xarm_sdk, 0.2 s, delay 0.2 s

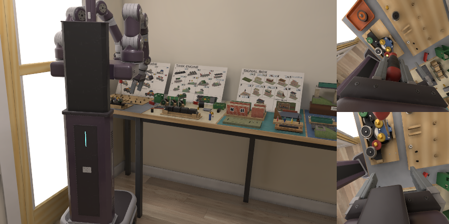R 368 -147 113, 9 29 -95, 96 -28 0, 94. L 406 -35 204, -1 0 -100, 43 -90 0, 30. Base. Camera -1618 -545 507, 96 8 -26, 9 -100 3
right.set_servo_cartesian([367.5, -147.1, 113.0, 179.8, -17.6, 73.5])
right.set_gripper_position(849)
left.set_servo_cartesian([406.3, -35.0, 203.7, -179.9, 0.5, 25.7])
left.set_gripper_position(270)
base.move(0.0, 0.0, 0.0)

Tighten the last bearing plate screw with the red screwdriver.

right.set_servo_cartesian([367.7, -147.0, 112.8, 179.8, -17.6, 73.5])
right.set_gripper_position(850)
left.set_servo_cartesian([407.8, -35.6, 203.3, -179.7, -0.2, 79.9])
left.set_gripper_position(186)
